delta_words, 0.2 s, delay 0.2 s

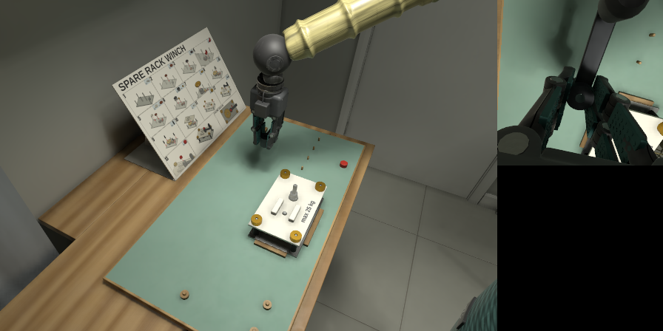R 58 567 709, -1 100 1, 89 1 -46, 25. Camera 701, 1 69 72, 100 -2 0

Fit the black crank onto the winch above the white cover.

R right 38 up 22 near 92 tipaway 0 close 10
